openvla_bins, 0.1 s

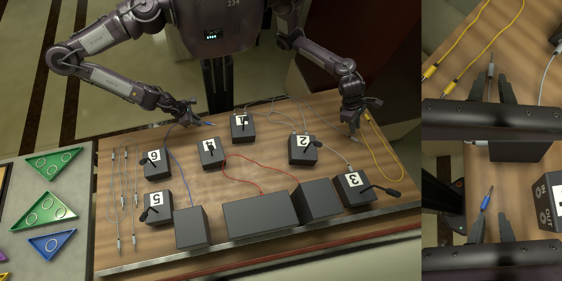R -57 -88 1086, 56 30 77, 19 86 -47, 22. L 608 -51 989, 43 69 58, -70 66 -28, 23. Base. Camera 976, -9 -46 -88

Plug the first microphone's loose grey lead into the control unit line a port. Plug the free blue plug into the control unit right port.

128 128 128 128 128 128 51 130 129 130 128 128 128 52 128 128 128
